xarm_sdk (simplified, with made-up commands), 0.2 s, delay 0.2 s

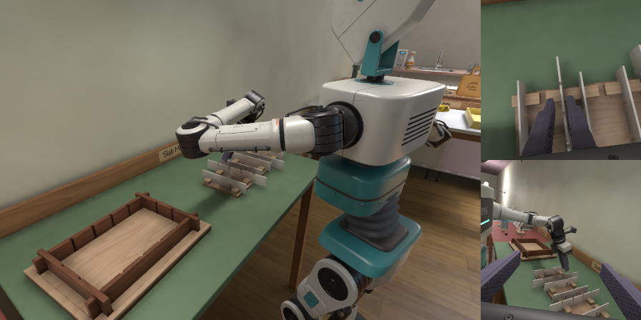R 325 -237 325, 23 97 -7, 97 -23 3, 128. L 488 192 99, 39 16 -91, 36 -93 0, 19. Base. Camera -266 721 538, 70 -56 -44, -61 -79 2
right.set_servo_cartesian([324.8, -236.6, 324.8, 156.1, -85.6, 100.5])
right.set_gripper_position(850)
left.set_servo_cartesian([487.9, 191.6, 98.5, -179.7, -25.1, 21.0])
left.set_gripper_position(128)
base.move(0.0, 0.0, 0.0)

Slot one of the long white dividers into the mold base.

right.set_servo_cartesian([324.8, -236.7, 324.8, 155.8, -85.6, 100.9])
left.set_servo_cartesian([505.2, 77.0, 97.3, -180.0, -25.1, 20.9])
